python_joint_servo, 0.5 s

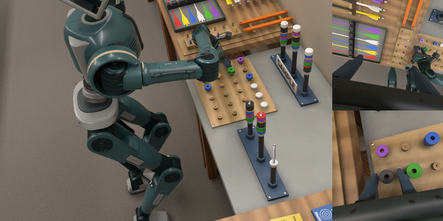R joints 79 4 -102 85 -129 75 91, 502 61 816, 47 1 -88, 0 -100 -1, 44. L joints 136 38 -123 69 -57 101 -156, 507 303 1176, 0 0 -100, 0 -100 0, 110. Torso joints 362. Base. Camera 139 -1327 2049, 3 70 -72, 97 -20 -16
right.servo_j([1.374, 0.061, -1.780, 1.484, -2.259, 1.304, 1.597])
right.gripper.move(0.044)
left.servo_j([2.377, 0.663, -2.145, 1.208, -0.996, 1.771, -2.720])
left.gripper.move(0.110)
torso.move(0.362)
base.move(0.000, 0.000, 0.000)

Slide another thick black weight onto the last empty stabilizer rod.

right.gripper.move(0.017)
